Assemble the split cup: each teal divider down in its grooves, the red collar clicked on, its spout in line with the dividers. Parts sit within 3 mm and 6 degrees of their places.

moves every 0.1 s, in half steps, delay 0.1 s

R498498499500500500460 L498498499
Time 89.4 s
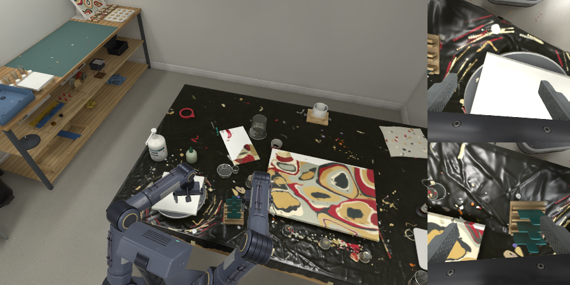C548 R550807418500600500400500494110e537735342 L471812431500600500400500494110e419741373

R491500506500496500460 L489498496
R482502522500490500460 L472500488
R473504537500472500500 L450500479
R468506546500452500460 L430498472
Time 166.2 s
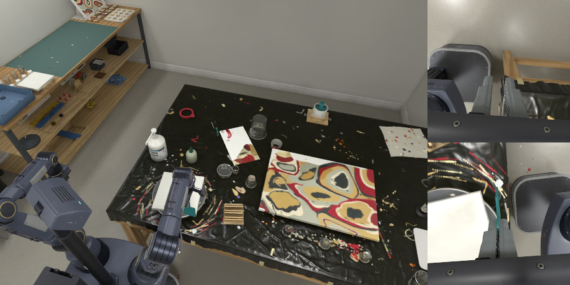C548 R470801418500600500472500404002e461736341 L314812449500600500528500596016e308736373

hold
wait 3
R503500499
hold
hold
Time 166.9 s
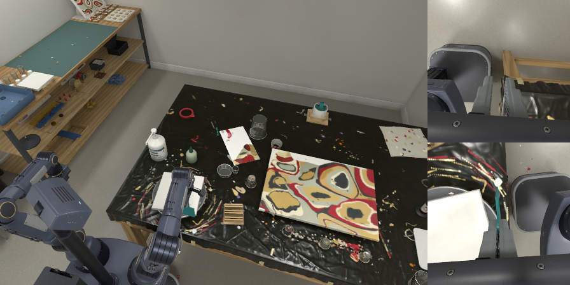C548 R469801418500600500472500404002e461736341 L314812449500600500528500596016e308736373

hold
B499501499
B497506495
B494513489
B491520483
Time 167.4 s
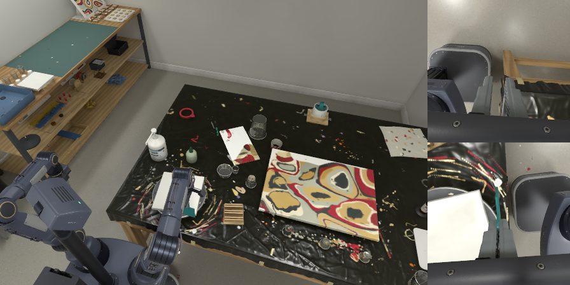C548 R469801418500600500472500404002e460736340 L313812449500600500529500596016e307736373

R496498500 B488526477
B485533471
B483538467
B481544462
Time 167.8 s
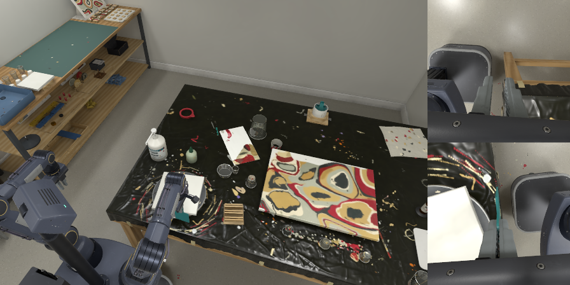C548 R462801410500600500466500406002e448736334 L308812451500600500535500594016e297736376

B478549457
B477554453
B475558449
B474561447
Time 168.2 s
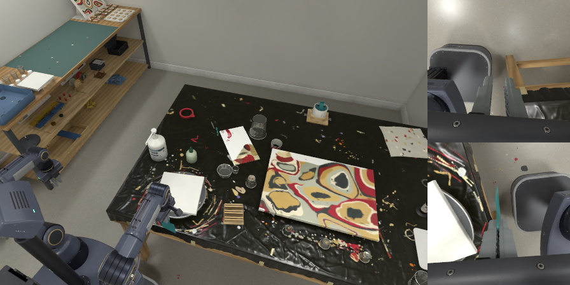C548 R446801397500600500454500411002e423736323 L299812456500600500546500589016e278736383

B472565443
B472567443
B471569440
B471569440
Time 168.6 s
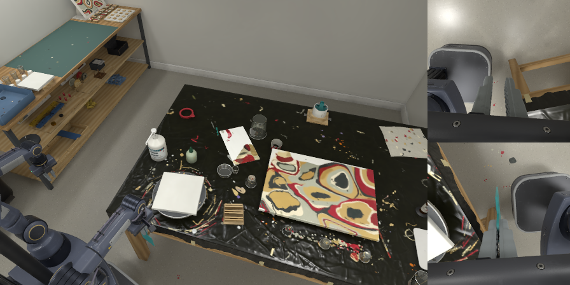C548 R423801383500600500441500420002e388736313 L287812465500600500560500580016e255736396

B471569440
B471569440
R497498501 B472566442
B472565443
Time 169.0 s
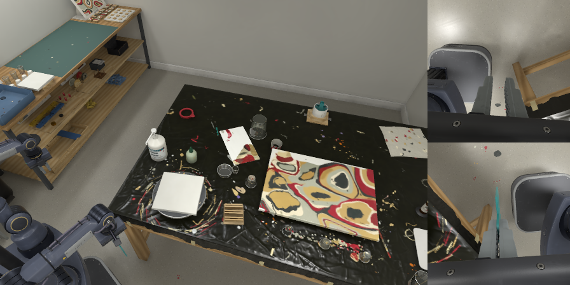C548 R396801372500600500428500431002e350736310 L276812477500600500573500569016e233736415

B474561447
B475559449
B477554454
B478550457
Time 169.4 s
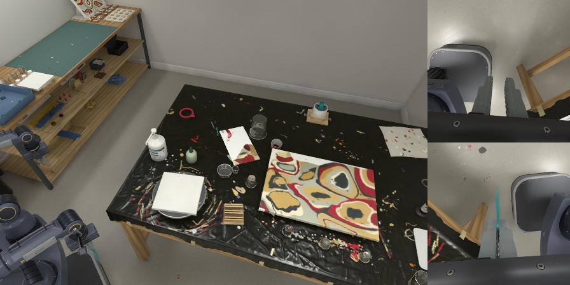C548 R370801367500600500418500443002e314736312 L268812489500600500583500556016e216736434

B480544462
B482539465
B485533470
B488527476
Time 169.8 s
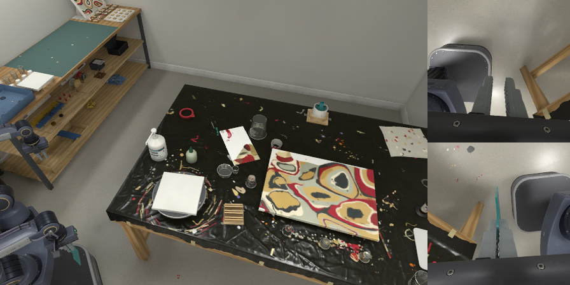C548 R350801365500600500412500453002e289736318 L264812499500600500589500546016e205736450

B491520483
B494513489
B497506494
B500503497
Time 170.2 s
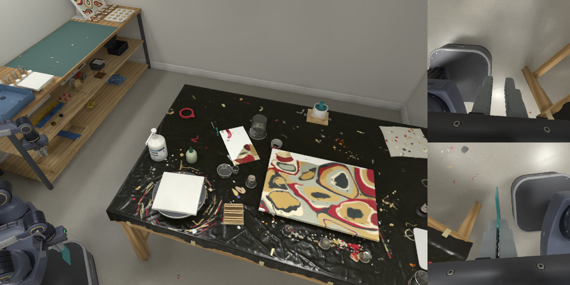C548 R341801366500600500409500458002e277736321 L262812504500600500591500541016e201736458

B502505498
B504510496
B505516494
B507521491
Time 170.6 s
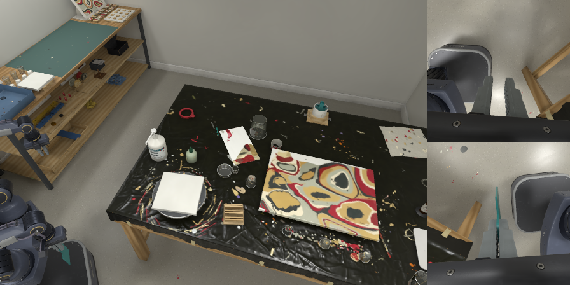C548 R341801367500600500409500459002e276736323 L263812505500600500591500540016e201736461

B509525489
B511529487
B512534486
B514539483
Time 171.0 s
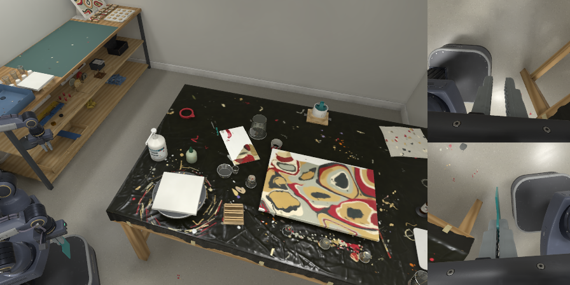C548 R339801374500600500407500462002e273736333 L265812515500600500593500538016e202736473

B515543482
B517547480
B518551478
B519554476
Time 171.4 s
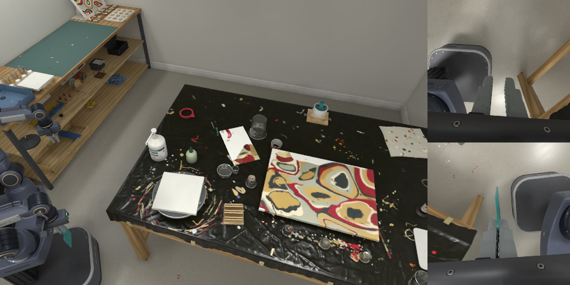C548 R336801388500600500406500467002e268736350 L270812532500600500594500533016e205736493

B521557475
B523561474
B524564473
B524565472
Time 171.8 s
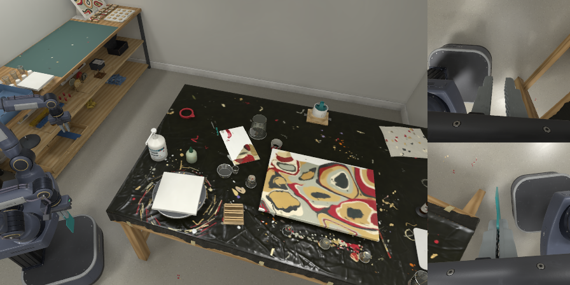C548 R333801406500600500403500474002e262736373 L278812555500600500597500526016e210736521

B524566471
B525569470
B526570470
B527572469
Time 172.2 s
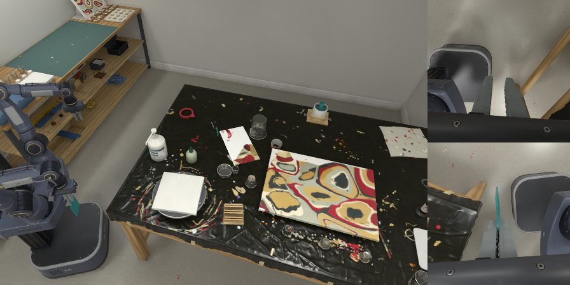C548 R331801427500600500402500482002e258736401 L289812581500600500598500518016e218736552

B527572468
B527573468
B527573468
B527572469
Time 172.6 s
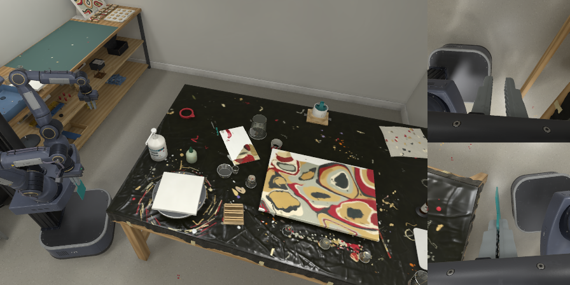C548 R332801451500600500400500491002e257736431 L304812607500600500600500508016e231736586

B527572469
B527571470
B526570470
B525567471
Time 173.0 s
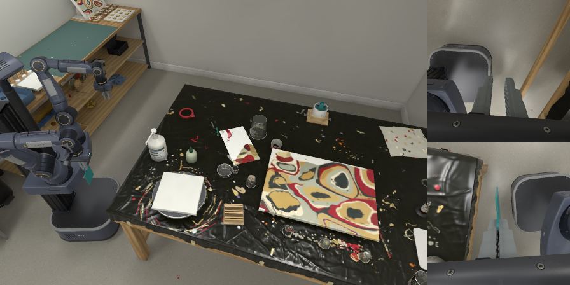C548 R335801474500600500400500500002e258736461 L321812633500600500600500499016e246736618

B524565472
B524565472
B522561473
B521558474
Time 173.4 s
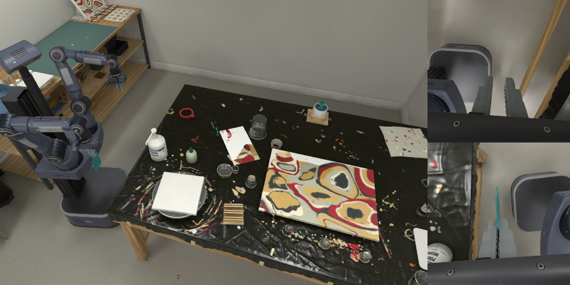C548 R339801495500600500400500509002e261736489 L339812654500600500600500491016e263736645

B521556476
B519551478
B517548479
B515543481
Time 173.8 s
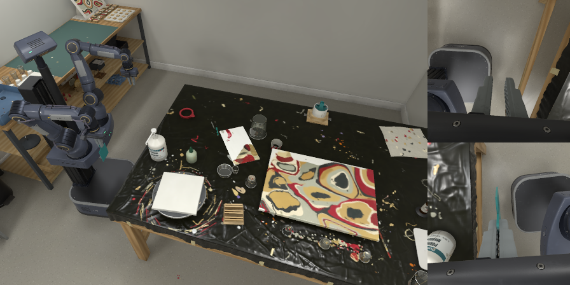C548 R344801513500600500401500516002e266736512 L355812671500600500599500484016e279736668

B514540483
B513536485
B512532486
B510526489
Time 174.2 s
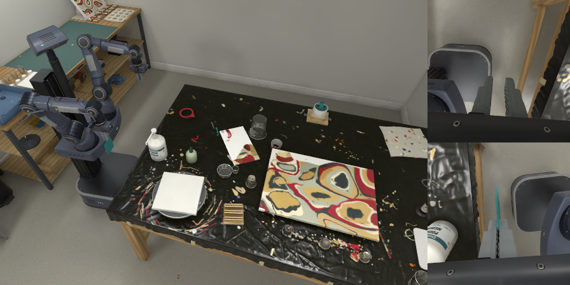C548 R348801525500600500402500521002e270736528 L367812683500600500598500479016e291736683

B508522490
B505517493
B504512495
B502507497
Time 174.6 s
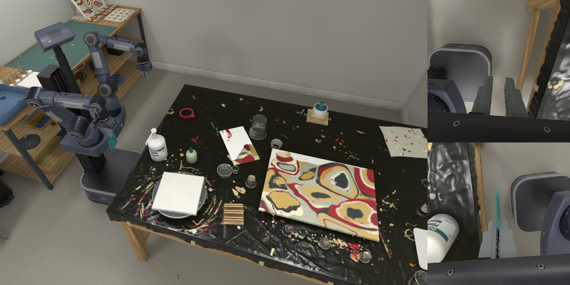C548 R351801532500600500403500524002e273736537 L375812689500600500597500476016e299736692

hold
hold
hold
hold
